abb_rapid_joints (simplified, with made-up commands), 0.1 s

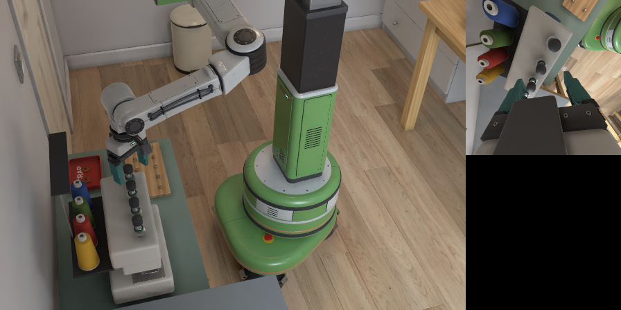R joints -103 83 100 93 -83 -80 65, 606 388 1064, 0 0 -100, -84 -55 0, 80. Torso joints 598. Base. Camera 709 1486 2128, -24 -69 -69, -94 33 0
MoveAbsJ [-103.2,83.3,100.3,93.4,-82.6,-80.1,65.4], v10, fine, tool0;
g_MoveTo 80.5;
Set_torso [598.2];
Set_base [0.0,0.0,0.0];

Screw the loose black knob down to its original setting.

MoveAbsJ [-104.0,83.3,99.3,94.1,-82.6,-81.2,56.6], v50, fine, tool0;
